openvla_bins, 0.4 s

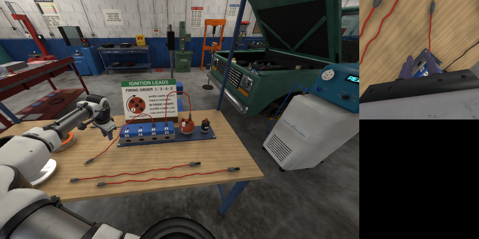R -392 91 654, -19 72 66, -87 -44 23, 30. Base. Camera 655, 0 -79 -62

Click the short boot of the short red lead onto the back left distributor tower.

63 164 146 55 143 169 70 128 128 128
